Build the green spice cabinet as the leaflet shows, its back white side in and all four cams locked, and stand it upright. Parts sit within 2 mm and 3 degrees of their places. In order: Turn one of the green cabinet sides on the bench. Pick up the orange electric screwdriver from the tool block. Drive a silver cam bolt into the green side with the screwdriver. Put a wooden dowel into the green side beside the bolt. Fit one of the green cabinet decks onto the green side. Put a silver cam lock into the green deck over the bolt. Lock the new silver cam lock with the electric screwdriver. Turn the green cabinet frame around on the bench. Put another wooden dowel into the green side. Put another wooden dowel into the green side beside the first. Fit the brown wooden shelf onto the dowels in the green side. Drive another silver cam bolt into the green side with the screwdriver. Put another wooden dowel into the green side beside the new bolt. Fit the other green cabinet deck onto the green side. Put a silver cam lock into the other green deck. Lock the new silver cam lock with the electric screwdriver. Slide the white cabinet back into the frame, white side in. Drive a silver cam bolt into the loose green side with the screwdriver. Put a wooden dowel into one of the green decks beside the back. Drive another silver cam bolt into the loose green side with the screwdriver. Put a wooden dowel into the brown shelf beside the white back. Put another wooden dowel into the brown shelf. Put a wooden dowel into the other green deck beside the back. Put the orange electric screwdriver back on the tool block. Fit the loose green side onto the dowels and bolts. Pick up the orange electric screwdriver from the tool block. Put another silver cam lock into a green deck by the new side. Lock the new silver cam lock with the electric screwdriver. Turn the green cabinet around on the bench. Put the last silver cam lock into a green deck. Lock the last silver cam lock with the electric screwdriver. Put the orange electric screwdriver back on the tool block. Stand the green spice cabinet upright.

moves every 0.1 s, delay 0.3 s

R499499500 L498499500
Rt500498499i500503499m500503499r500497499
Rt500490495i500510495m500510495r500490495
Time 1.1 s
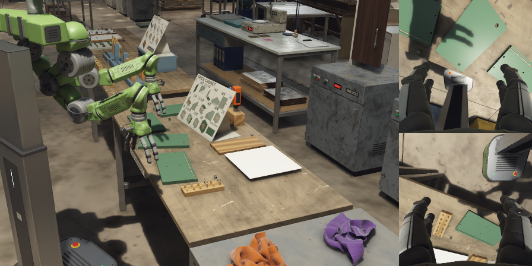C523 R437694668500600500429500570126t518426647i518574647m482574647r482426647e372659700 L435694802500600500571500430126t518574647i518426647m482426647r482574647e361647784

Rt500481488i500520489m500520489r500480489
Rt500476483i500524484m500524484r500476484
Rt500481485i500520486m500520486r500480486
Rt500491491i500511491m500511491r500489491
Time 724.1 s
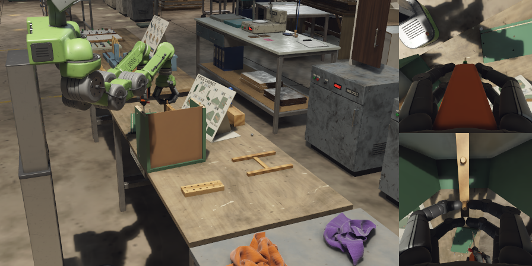C523 R456676768498600499409498459009t518487628i518512629m482509629r482491629e427630698 L423684820500600500510500599035t520524645i518473646m482476645r482526646e385644756

Rt500504500 Li499544477m499542477r499457477
Rt500505499r500498500 Li499544477m499542477r499457477
Rr500499500 Li499544477m499542477r499457478
R499499496 Li499544477m499542477r499457478
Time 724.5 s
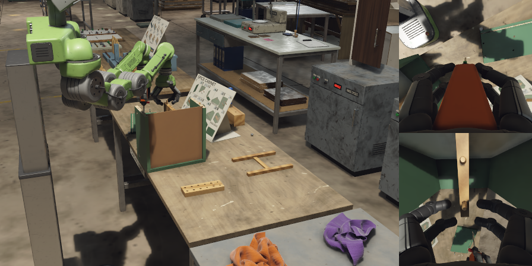C523 R456676768498600499409498459042t518469632i518527630m482525630r482476630e427630698 L423684820500600500510500599035t520524645i518473646m482476645r482526646e385644756

R501500492 Li499544477m499542477r499457478
R503503487 Li499544477m499542477r499457477
R503511487500500499500 Li499544477m499542477r499457477
R502520490 Li499544477m499542477r499457478
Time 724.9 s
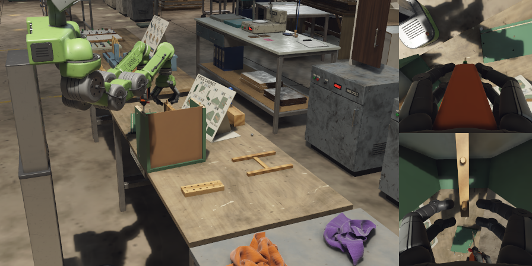C523 R456676767498600499409498459036t518474631i518526631m482526630r482474630e427630698 L423684820500600500510500599035t520524645i518473646m482476645r482526646e385644756

R500526495 Li499544477m499542477r499457478
R499528498 Li499544477m499542477r499457478
R499523498 Li499544477m499542477r499457478
R499516498 Li499544477m499542477r499457478
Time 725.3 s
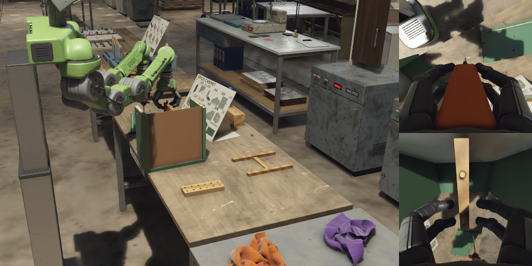C523 R457681763499600499409499459036t518474631i518526631m482526630r482474630e427636695 L423684820500600500510500599035t520524645i518473646m482476645r482526646e385644756

R499507497 Li499544477m499542477r499457478
Li499544477m499542477r499457478
Li499544477m499542477r499457478
R499499498 Li499544477m499542477r499457478
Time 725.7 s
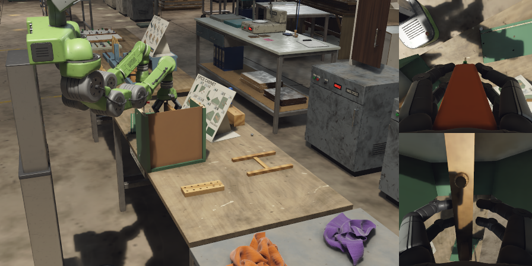C523 R457691763499600499409499459036t518474631i518526631m482526630r482474630e427642694 L423684820500600500510500599035t520524645i518473646m482476645r482526646e385644756

Li499544477m499542477r499457478
R499502498 Li499544477m499542477r499457478
R499504498 Li499544477m499542477r499457478
R499506498 Li499544477m499542477r499457478
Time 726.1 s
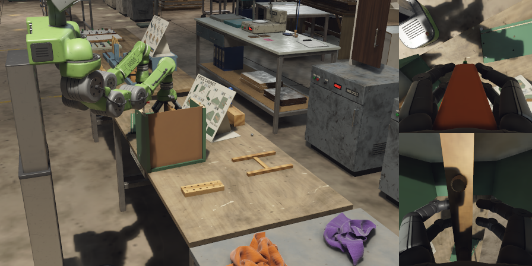C523 R457692763499600499409499459036t518474631i518526631m482526630r482474630e427642694 L423684820500600500510500599035t520524645i518473646m482476645r482526646e385644756

R499508497 Li499544477m499542477r499457478
R499510497 Li499544477m499542477r499457478
R499513497 Li499544477m499542477r498457478
R499516497 Li499544477m499542477r498457478
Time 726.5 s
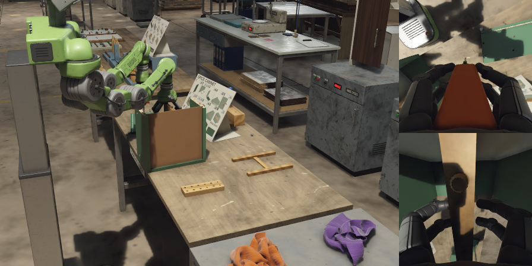C523 R457693764499600500409499459036t518474631i518526631m482526630r482474630e427643694 L423684820500600500510500599035t520524645i518473646m482476645r482526646e385644756

R499519496 Li499544477m499542477r498457478
R498520495 Li499544477m499542477r498457478
R498521495 Li498544477m499542477r498457478
R498522495 Li498544477m499542477r498457478
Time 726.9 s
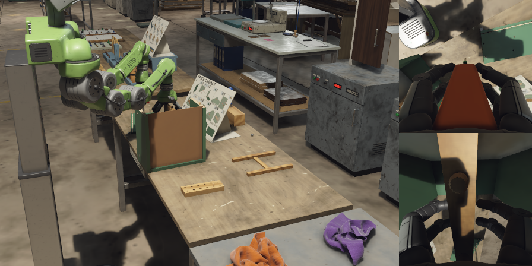C523 R457693764500600501409500459036t518474631i518526631m482526630r482474630e427643694 L422684820500600500510500599035t520524645i518473646m482476645r482526646e385644756

R498523495 Li498544477m499542477r498457478
R498524495 Li498544477m499542477r498457478
R498524494 Li498544477m499542477r498457478
R498524494 Li498544477m499542477r498457478
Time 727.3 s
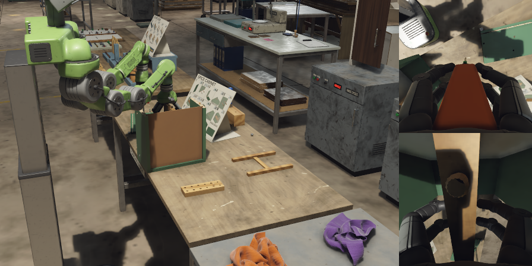C523 R457694764500600502409501459036t518474631i518526631m482526630r482474630e427644694 L422684820500600500510500599035t520524645i518473646m482476645r482526646e385644756

R498525494 Li498544477m499542477r498457478
Li498544477m499542477r498457478
Li498544477m498542477r498457478
Li498544477m498542477r498457478
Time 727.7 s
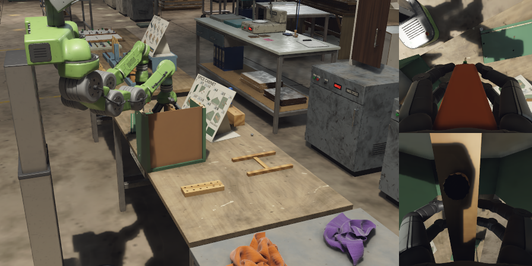C523 R457695764500600502409501459036t518474631i518526631m482526630r482474630e427644694 L422684820500600500510500599035t520524645i518473646m482476645r482526646e385644756

Li498544477m498542477r498457478
Li498544477m498542477r498457478
R498525494 Li498544477m498542477r498457478
Li498544477m498542477r498457478
R498526493 Li498544477m498542477r498457478
Li498544477m498542477r498457478
Li498544477m498542477r498457478
R498526493 Li498544477m498542477r498457478
Li498544477m498542477r498457478
Li498544477m498542477r498457478
Li498544477m498542477r498457478
Li498544477m498542477r498457478
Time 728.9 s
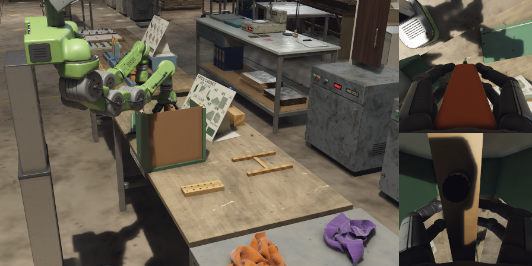C523 R457695764500600502409501459036t518474631i518526631m482526630r482474630e427644694 L422684820500600500510500599035t520524645i518473646m482476645r482526646e385644756

R498525494 Li498544477m498542477r498457478
R498521494 Li498544477m498542477r498457478
R498513493 Li498544477m498542477r498457478
R498499494 Li498544477m498542477r498457478
R499482495497500501500 Li498544477m498542477r498457478
R499463496 Li498544477m498542477r498457478
R498451497499500500500 Li498544477m498542477r498457478
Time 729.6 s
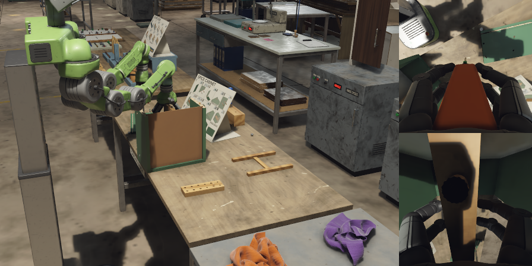C523 R457695764500600501409500459036t518474631i518526631m482526630r482474630e427644694 L422684820500600500510500599035t520524645i518473646m482476645r482526646e385644756

R497454496 Li498544477m498542477r498457478
R498459497499500500500 Li498544477m498542477r498457478
R499472497 Li498544477m498542476r498457477
R499483498 Li498544477m498542476r498457477
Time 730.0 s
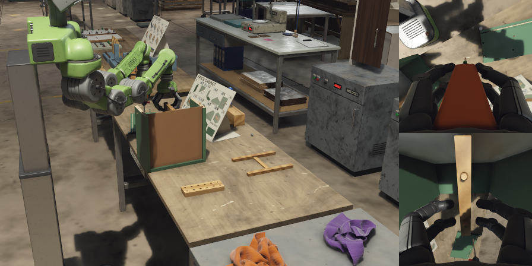C523 R457679764499600498409498459036t518474631i518526631m482526630r482474630e427636695 L423684820500600500510500599035t520524645i518473646m482476645r482526646e385644756

R500493498 Li498544477m498542477r498457478
Li498544477m498542477r498457478
Li498544477m498542477r498457478
Li498544477m498542477r498457478
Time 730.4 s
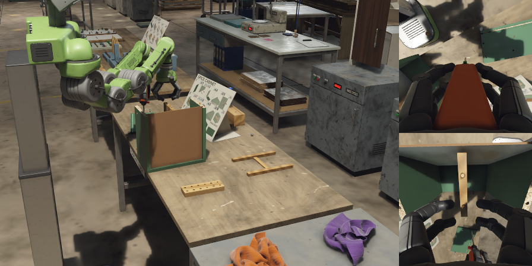C523 R457668763499600497409498459036t518474631i518526631m482526630r482474630e427627696 L423684820500600500510500599035t520524645i518473646m482476645r482526646e385644756

Li498544477m498542476r498457477
Li498544477m498542476r498457477
Li498544477m498542477r498457478
Li498544477m498542477r498457478
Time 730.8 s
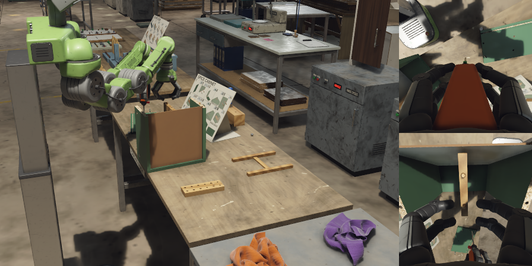C523 R457668763499600497409498459036t518474631i518526631m482526630r482474630e428626696 L423684820500600500510500599035t520524645i518473646m482476645r482526646e385644756

Li498544477m498542477r498457478
Li498544477m498542476r498457477
Li498544477m498542476r498457477
R500499495t500502500i500497500m500498500r500503500 Li498544477m498542477r498457478
R511499482500503500500t500505500i500495500m500495500r500505500 L501495502i498544477m498542477r498457478
R523500467500507500500i500495500 L504490507i498544477m498542477r498457478
R530500459500508500500i500495500m500495500r500505500 L508481514i498544477m498542476r498457477
R533499456500509500500t500502500i500495500m500495500r500505500 L512475520i498544477m498542476r498457477
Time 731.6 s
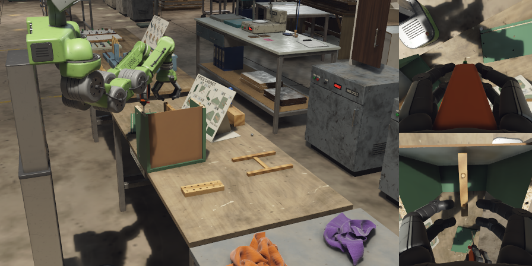C523 R457668763499600497409498459035t518475631i518525631m482526630r482475630e428626696 L423684820500600500510500599035t520524645i518473646m482476645r482526646e385644756

R533499456500509499500t500502500 L513472524i498544477m498542477r498457478
R532500456500509499500t500503500 L511474524500500499500i498544477m498542477r498457478
R531500456500509500500t500499500 L508479518i498544477m498542477r498457478
R531500456500509500500t500502499i500494498m500494498r500506498 L504486510i498544477m498542476r498457477
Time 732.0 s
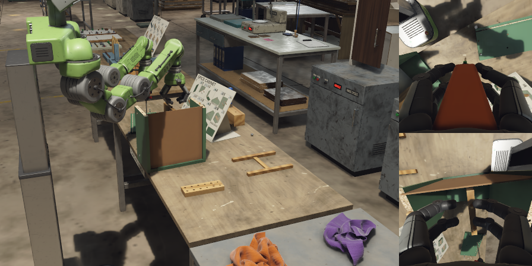C523 R470668747499600498405498470024t518479631i518519631m482520630r482481630e432630686 L427678827500600500510500599035t520524645i518473646m482476645r482526646e389638763

R530502458500508499500t500501500i500499500m500499500r500500501 L501492503i498544477m498542476r498457477
R527508463500507499500t500503499i500496499m500497499r500504499 Li498544477m498542477r498457478
R516524476500505500500t500501500i500503501m500502501r500498501 Li498544477m498542477r498457478
R506541490m500502501 L499498499501500500500i498544477m498542477r498457478
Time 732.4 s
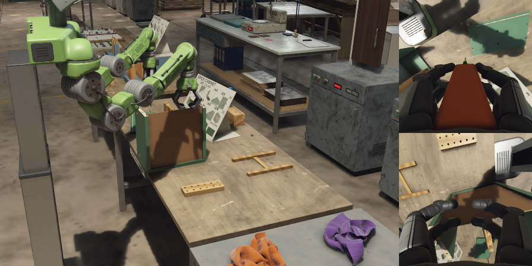C523 R484669729499600500401499483020t518480630i518516630m482517630r482484630e437633674 L431670835500600499510501599035t520524645i518473646m482476645r482526646e393629771

R500550498t500500501i500503501 Li498544477m498542476r498457477
R499553499 L499499499i498544477m498542476r498457477
R499552498500500499500r500499500 Li498544477m498542477r498457478
R499552498 Li498544477m498542477r498457478
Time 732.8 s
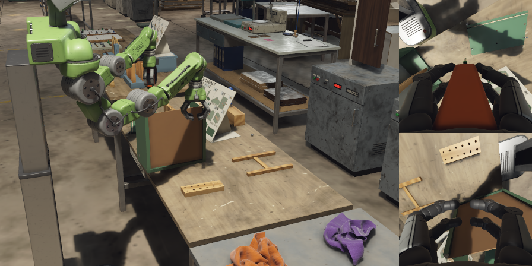C523 R492679719499600500400499491017t518483630i518516630m482516630r482485630e440642668 L431669835500600500510500599035t520524645i518473646m482476645r482526646e393629772

R499552498 Li498544477m498542477r498457478
R498551498 Li498544477m498542476r498457477
R499546498 Li498544477m498542476r498457477
R499540499 Li498544477m498542477r498457478
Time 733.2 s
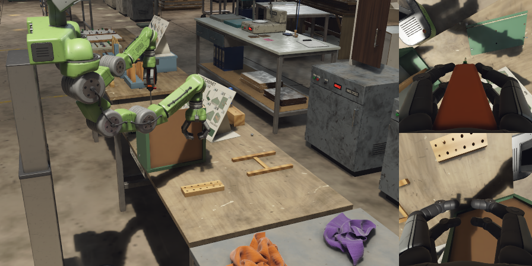C523 R492703719500600499400499491018t518483631i518517631m482517630r482483631e438658667 L431669836500600500510500599035t520524645i518473646m482476645r482526646e393629771

R499529499 Li498544477m498542477r498457478
R499517499 Li498544477m498542477r498457478
R500507498 Li498544477m498542476r498457477
R499501498 Li498544477m498542476r498457477
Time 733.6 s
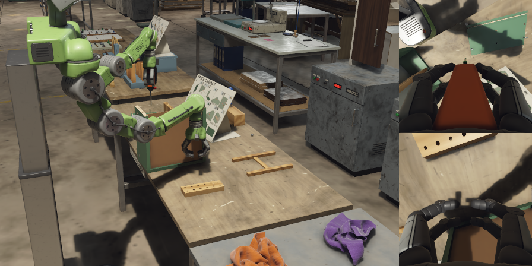C523 R492724719499600499400499491018t518483631i518517631m482517630r482483631e437667665 L431669836500600500510500599035t520524645i518473646m482476645r482526646e393629771

Re502482502 Li498544477m498542477r498457478
Li498544477m498542477r498457478
Li498544477m498542477r498457478
Li498544477m498542476r498457477
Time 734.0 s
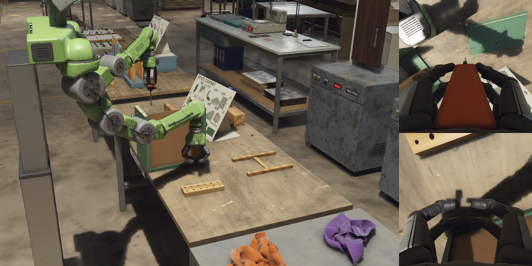C523 R492729719500600499400500491018t518483631i518517631m482517630r482483631e436668665 L431669836500600500510500599035t520524645i518473646m482476645r482526646e393629771

R500499499 Li498544477m498542476r498457477
R500498500 Li498544477m498542477r498457478
Li498544477m498542477r498457478
Li498544477m498542477r498457478
Li498544477m498542476r498457477
Li498544477m498542476r498457477
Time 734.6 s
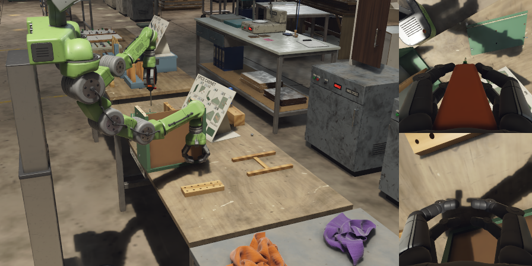C523 R492729719500600499400500491018t518483631i518517631m482517630r482483631e437668665 L431669836500600500510500599035t520524645i518473646m482476645r482526646e393629771

Li498544477m498542477r498457478 B502500495
Li498544477m498542477r498457478 B506501482
Li498544477m498542477r498457478 B510501464
Li498544477m498542476r498457477 B514501449
Li498544477m498542476r498457477 B517501441
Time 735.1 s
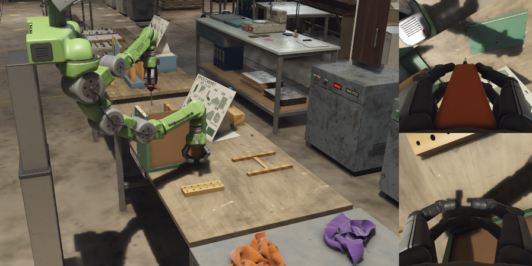C523 R493728718500600499400500492018t518483631i518517631m482517630r482483631e437668665 L433669835500600500511500599035t520524645i518473646m482476645r482526646e394629771

Li498544477m498542477r498457478 B518501440
Li498544477m498542477r498457478 B516501446
Li498544477m498542477r498457478 B512501459
Li498544477m498542476r498457477 B507501476
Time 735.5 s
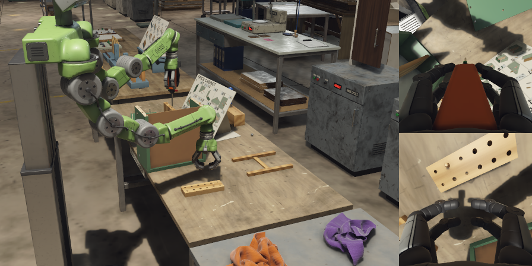C523 R506729699500600499400500508018t518483631i518517631m482517630r482483631e442668656 L465670824500600500527500596035t520524645i518473646m482476645r482526646e414629768

Li498544477m498542476r498457477
Li498544477m498542477r498457478
Li498544477m498542477r498457478
Li498544477m498542477r498457478
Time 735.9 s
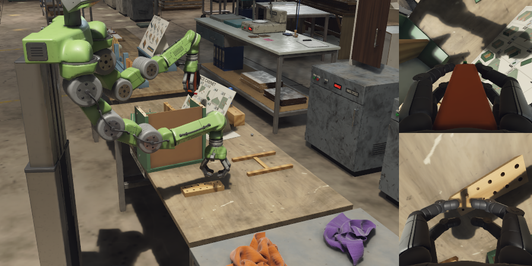C523 R513729685500600500402500518018t518483631i518517631m482517630r482483631e444668648 L487669813500600500537500593035t520524645i518473646m482476645r482526646e432629762

Li498544477m498542476r498457477
Li498544477m498542476r498457477
Li498544477m498542477r498457478
Li498544477m498542477r498457478
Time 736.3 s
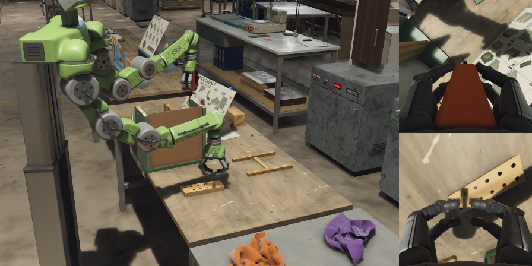C523 R512728686500600499402500518018t518483631i518517631m482517630r482483631e444668648 L485669814500600500537500593035t520524645i518473646m482476645r482526646e432629762

Li498544477m498542477r498457478
Li498544477m498542476r498457477
Li498544477m498542476r498457477
Li498544477m498542477r498457478
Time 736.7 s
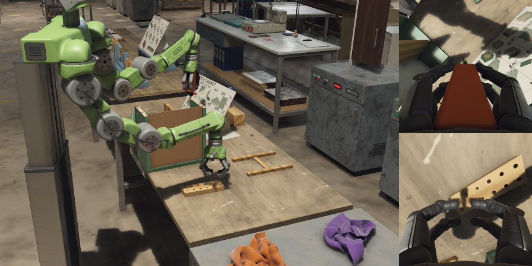C523 R513729685500600499402500518018t518483631i518517631m482517630r482483631e445668648 L485669814500600500537500593035t520524645i518473646m482476645r482526646e432629762

Li498544477m498542477r498457478
Li498544477m498542477r498457478
Li498544477m498542476r498457477
Li498544477m498542476r498457477
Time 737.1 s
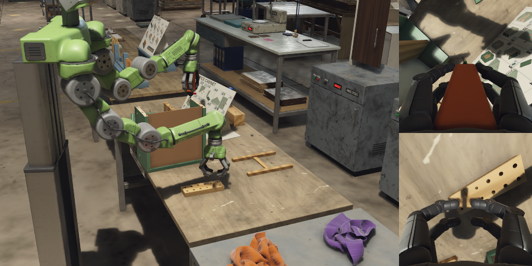C523 R513729685500600499402500518018t518483631i518517631m482517630r482483631e445668648 L485669814500600500537500593035t520524645i518473646m482476645r482526646e432629762

Li498544477m498542477r498457478
Li498544477m498542477r498457478
R497500499 Li498544477m498542477r498457478
R496500499 Li498544477m498542476r498457477
Li498544477m498542476r498457477
Li498544477m498542477r498457478
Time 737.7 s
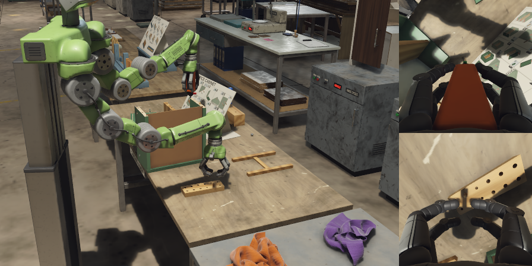C523 R513729685500600499402500518018t518483631i518517631m482517630r482483631e445668648 L485669814500600500537500593035t520524645i518473646m482476645r482526646e432629762

Li498544477m498542477r498457478
Li498544477m498542477r498457478
Li498544477m498542476r498457477
Li498544477m498542476r498457477
Li498544477m498542477r498457478
Li498544477m498542477r498457478
Li498544477m498542477r498457478
Li498544477m498542476r498457477
Li498544477m498542476r498457477
R499503499 Li498544477m498542477r498457478
R500512499501500499500 Li498544477m498542477r498457478
R500518499 Li498544477m498542477r498457478
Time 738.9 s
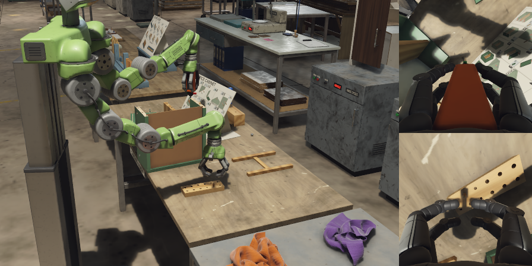C523 R512729685500600499402500518018t518483631i518517631m482517630r482483631e444668648 L485669814500600500537500593035t520524645i518473646m482476645r482526646e432629762

R499518499 Li498544477m498542476r498457477
R499515499 Li498544477m498542476r498457477
R499513499 Li498544477m498542477r498457478
R499508499 Li498544477m498542477r498457478
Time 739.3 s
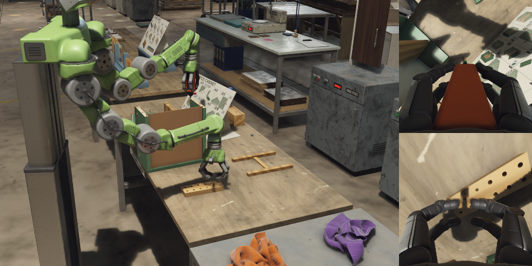C523 R512734686500600500402500518018t518483631i518517631m482517630r482483631e444669648 L485669814500600500537500593035t520524645i518473646m482476645r482526646e432629762

R498503499 Li498544477m498542477r498457478
Li498544477m498542476r498457477
Li498544477m498542476r498457477
Li498544477m498542477r498457478
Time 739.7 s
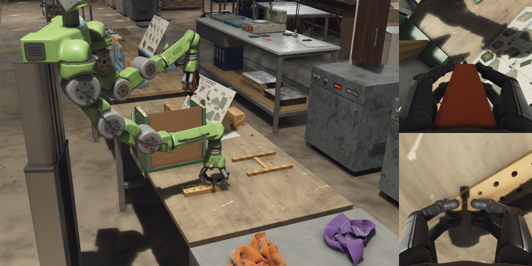C523 R512740686500600500402500518018t518483631i518517631m482517630r482483631e444670648 L485669814500600500537500593035t520524645i518473646m482476645r482526646e432629762

Li498544477m498542477r498457478
Li498544477m498542477r498457478
Li498544477m498542476r498457477
Li498544477m498542476r498457477
Li498544477m498542477r498457478
Li498544477m498542477r498457478
Li498544477m498542477r498457478
Rt500506500i500495500m500495500r500505500 Li498544477m498542476r498457477
Li498544477m498542476r498457477
Ri500495500m500495500r500505500 Li498544477m498542477r498457478
Rt500503500i500495500m500495500r500505500 Li498544477m498542477r498457478
Rt500503500i500495500m500495500r500505500 Li498544477m498542477r498457478
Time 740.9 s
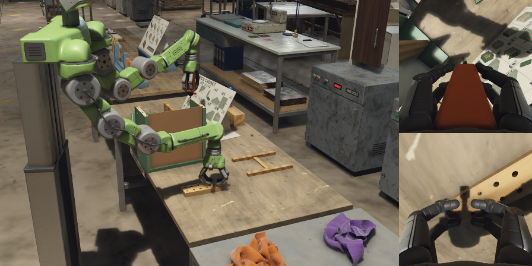C523 R512740686501600500402501518017t518484631i518516631m482516630r482484631e444670648 L485669814500600500537500593035t520524645i518473646m482476645r482526646e432629762

Rt500503500i500495500m500495500r500505500 Li498544477m498542476r498457477
Rt500498499i500500499m500495500r500505500 Li498544477m498542476r498457477
Rt500501498i500496498m500498499r500502499 Li498544477m498542477r498457478
Rt500506496i500491494m500494495r500506495 Li498544477m498542477r498457478
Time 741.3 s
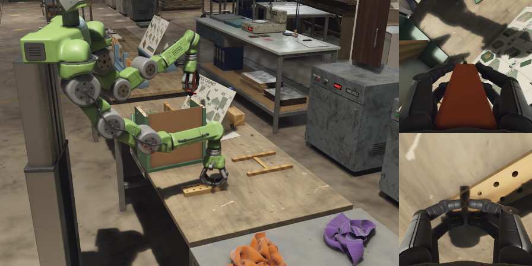C523 R512740686501600500402501518006t518489631i518511631m482510631r482490631e444670648 L485669814500600500537500593035t520524645i518473646m482476645r482526646e432629762

Rt500510495i500487492m500489492r500511492 Li498544477m498542476r498457477
Rt500510495i500486492m500488492r500512492 Li498544477m498542476r498457477
Ri500486492 Li498544477m498542477r498457478
Rm500488493r500512493 Li498544477m498542477r498457478
